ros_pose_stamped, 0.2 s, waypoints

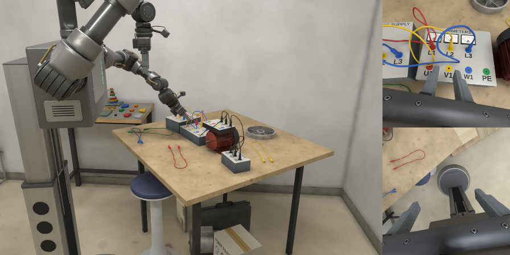R 311 54 524, 0 0 -100, 0 -100 0, 110. L 520 585 140, 58 33 -74, 35 -93 -15, 28. Base. Camera 367 -1183 709, 10 94 -34, 99 -10 0
right_pose: {position: {x: 0.3114, y: 0.0542, z: 0.5239}, orientation: {x: -1.000, y: 0.000, z: 0.000, w: 0.000}}
right_gripper: {position: 0.1100}
left_pose: {position: {x: 0.5202, y: 0.5849, z: 0.1404}, orientation: {x: -0.922, y: -0.140, z: -0.337, w: 0.130}}
left_gripper: {position: 0.0285}
base: {forward: 0.0000, left: 0.0000, turn_left: 0.000}

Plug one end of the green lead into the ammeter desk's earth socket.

right_pose: {position: {x: 0.3118, y: 0.0545, z: 0.5237}, orientation: {x: -1.000, y: 0.000, z: 0.000, w: 0.000}}
left_pose: {position: {x: 0.4697, y: 0.6058, z: 0.1412}, orientation: {x: -0.951, y: -0.106, z: -0.254, w: 0.140}}
